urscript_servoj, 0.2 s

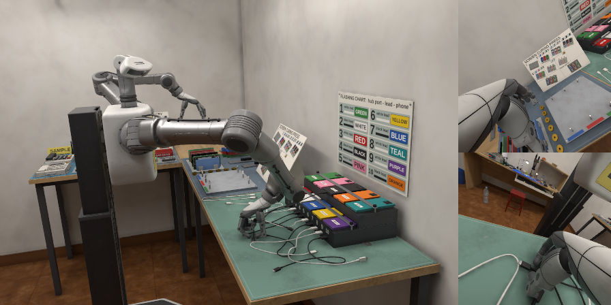R joints 83 65 -121 92 -52 71 46, 436 -332 2, -4 -14 -99, -92 39 -2, 6, tips 17 34 122, 19 66 123, 7 47 80, -11 43 71. L joints 77 139 -73 129 -70 52 -169, 355 449 333, 0 0 -100, -100 0 0, 104, tips 9 10 133, 25 -112 135, 6 -113 135, -11 -113 131. Torso joints 713. Base. Camera 87 -1536 633, 22 95 -24, 97 -24 -5
servoj([1.4434, 1.1291, -2.1141, 1.6088, -0.9147, 1.2309, 0.8062]) # right
rq_move(240) # right
set_thumb([0.017, 0.034, 0.122]) # right
set_index([0.019, 0.066, 0.123]) # right
set_middle([0.007, 0.047, 0.080]) # right
set_ring([-0.011, 0.043, 0.071]) # right
servoj([1.3498, 2.4201, -1.2726, 2.2484, -1.2275, 0.9016, -2.9581]) # left
rq_move(0) # left
set_thumb([0.009, 0.010, 0.133]) # left
set_index([0.025, -0.112, 0.135]) # left
set_middle([0.006, -0.113, 0.135]) # left
set_ring([-0.011, -0.113, 0.131]) # left
set_torso([0.713])
set_base([0.000, 0.000, 0.0000])

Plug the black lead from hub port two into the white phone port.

servoj([1.4419, 1.1271, -2.1140, 1.6068, -0.9154, 1.2282, 0.8061]) # right
rq_move(249) # right
set_thumb([0.018, 0.038, 0.122]) # right
set_index([0.019, 0.063, 0.124]) # right
servoj([1.3492, 2.4186, -1.2708, 2.2476, -1.2277, 0.9028, -2.9568]) # left
